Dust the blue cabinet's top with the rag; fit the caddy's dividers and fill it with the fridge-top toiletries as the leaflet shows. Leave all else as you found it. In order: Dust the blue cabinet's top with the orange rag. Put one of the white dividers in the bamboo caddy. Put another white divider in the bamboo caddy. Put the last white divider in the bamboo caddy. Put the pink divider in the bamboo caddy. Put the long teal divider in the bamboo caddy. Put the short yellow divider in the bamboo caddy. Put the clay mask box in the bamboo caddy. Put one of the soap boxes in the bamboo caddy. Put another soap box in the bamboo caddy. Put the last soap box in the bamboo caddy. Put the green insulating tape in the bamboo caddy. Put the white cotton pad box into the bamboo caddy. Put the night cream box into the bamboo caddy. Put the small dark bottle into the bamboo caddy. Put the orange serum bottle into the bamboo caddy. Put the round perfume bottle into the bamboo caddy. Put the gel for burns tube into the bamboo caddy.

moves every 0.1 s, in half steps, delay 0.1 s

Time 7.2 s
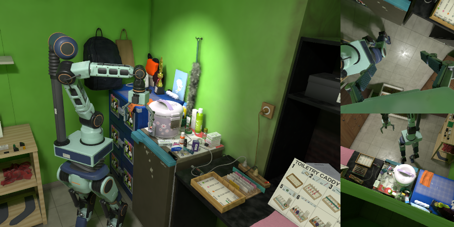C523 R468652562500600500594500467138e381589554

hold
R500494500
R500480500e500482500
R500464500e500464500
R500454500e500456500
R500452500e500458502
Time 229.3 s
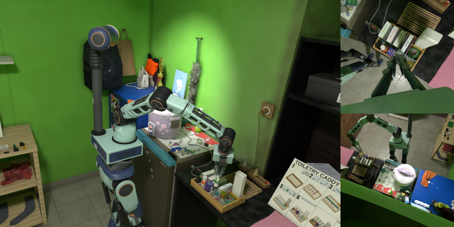C523 R582702534507593537598500481011e498604527

R500528502
R500544502
R500552502e505526485
R500552502500500498500
R500546500
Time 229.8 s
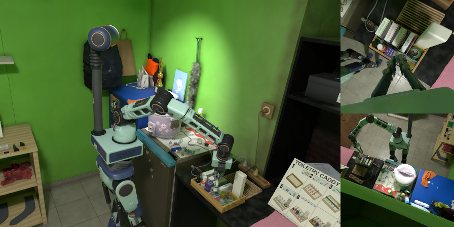C523 R582712534507593536598499481011e499608525

R500534500
R500524500
R500510500
hold
R498500500
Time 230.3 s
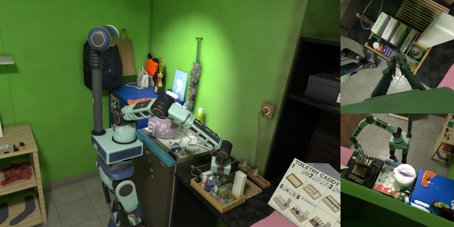C523 R582719534508593536598499481011e500612524

hold
hold
hold
R500508500
R502516500
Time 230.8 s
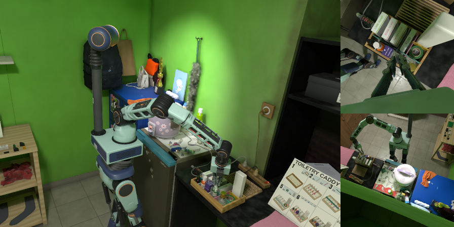C523 R582719534508593536598499481011e500611524

R502524500
R500524500
R500518500
R500514500
hold
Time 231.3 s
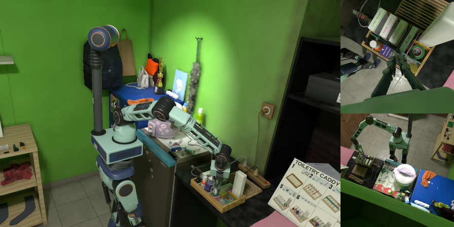C523 R582725534508593536598499481011e502615523

R500504500500500500514
hold
hold
hold
hold
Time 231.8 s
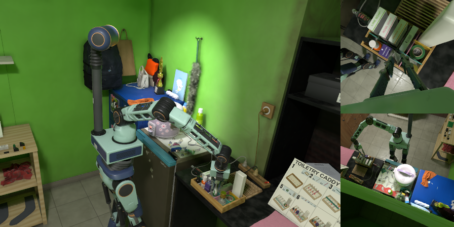C523 R582726534508593536598499481025e502615523

R500500498
hold
hold
hold
R500484500
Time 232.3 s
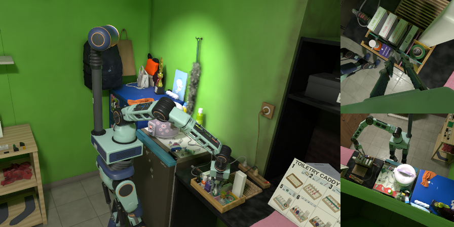C523 R582726534508593536598499481025e502615523

R498466500500500500504
R495440497498500500500
R491422494494500501530
R479424486483500505500
R469434478471500508535
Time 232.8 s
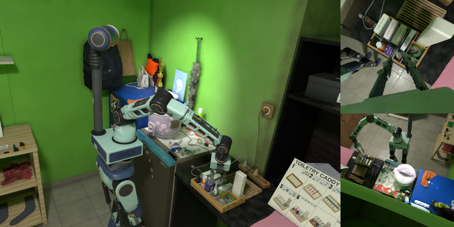C523 R580712533508594533598498481041e498607525

R460436471463500509500
R455436466461500508514
R464446470469500506500
R476464480479500506500
R490486490
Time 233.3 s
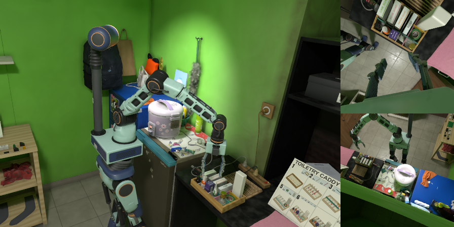C523 R570696526502600503598499481075e492588540

R497496496496500503500
hold
hold
hold
hold
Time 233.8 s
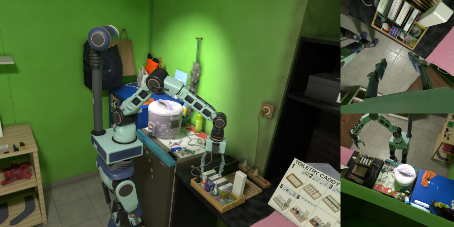C523 R569695525500600500598500481075e492586542

hold
hold
hold
hold
hold
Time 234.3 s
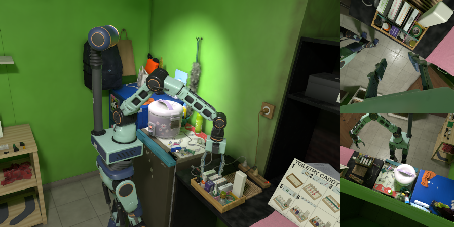C523 R569695525500600500598500481075e492586542

hold
hold
hold
hold
hold
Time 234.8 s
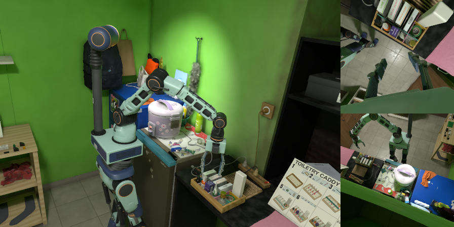C523 R569695525500600500598500481075e492586542

done
